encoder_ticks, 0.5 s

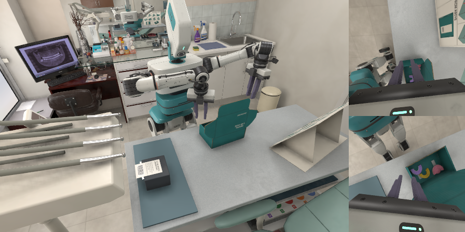R joints 113 25 -93 94 121 -90 -68, 405 -46 167, -13 14 -98, 67 74 1, 33. L joints 122 52 -97 94 -64 104 -51, 439 269 217, -2 -9 -100, 99 -10 -1, 26. Torso joints 301. Base. Camera 1064 -528 742, -73 36 -58, 47 88 -4
3333,2333,988,3120,3424,1021,1275,33,3433,2645,947,3121,1314,3232,1468,26,301,0,0,2048

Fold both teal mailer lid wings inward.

3323,2572,991,3235,3506,1154,1514,33,3433,2644,947,3120,1315,3233,1469,26,301,0,0,2048
